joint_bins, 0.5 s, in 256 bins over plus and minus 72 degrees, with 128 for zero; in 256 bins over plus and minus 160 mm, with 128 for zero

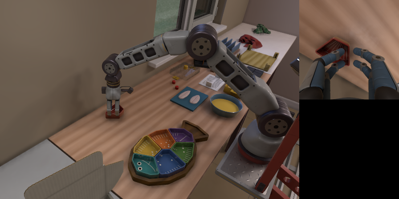R joints -23 48 73 0 59 -108, 919 267 52, 0 0 -100, -66 75 0, 20, tips 18 -18 146, 18 18 146, -18 18 146, -18 -19 146. Torso joints 388. Base. Camera 301 889 752, 45 -68 -58, -79 -60 8

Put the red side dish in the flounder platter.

128 131 129 128 124 128 10 128 133 128 128 122 128 128 124 128 128 132 128 128 128 128 128
